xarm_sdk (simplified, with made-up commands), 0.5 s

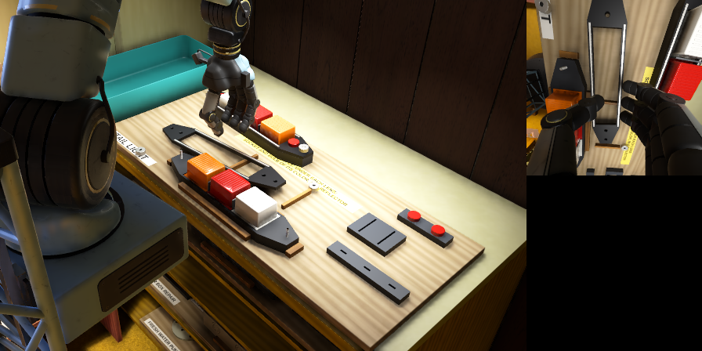R 630 233 116, 1 0 -100, 100 -4 1, 28, tips 0 -29 176, 30 22 178, 0 22 178, -30 22 178. Base. Camera -221 -559 827, 63 50 -60, 64 -76 4
arm.set_servo_cartesian([629.6, 232.7, 116.4, 179.3, 0.0, 87.7])
arm.set_gripper_position(156)
arm.move_thumb(0.0, -29.4, 175.6)
arm.move_index(30.3, 22.0, 178.0)
arm.move_middle(0.0, 21.8, 177.9)
arm.move_ring(-30.3, 21.9, 177.9)
base.move(0.0, 0.0, 0.0)

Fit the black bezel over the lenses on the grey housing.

arm.set_servo_cartesian([643.0, 238.0, 113.8, 179.0, -0.4, 88.2])
arm.set_gripper_position(147)
arm.move_thumb(0.0, -27.7, 176.4)
arm.move_index(30.3, 22.2, 177.9)
arm.move_middle(0.0, 22.2, 177.8)
arm.move_ring(-30.3, 22.2, 177.8)
base.move(0.1, 0.0, 0.0)
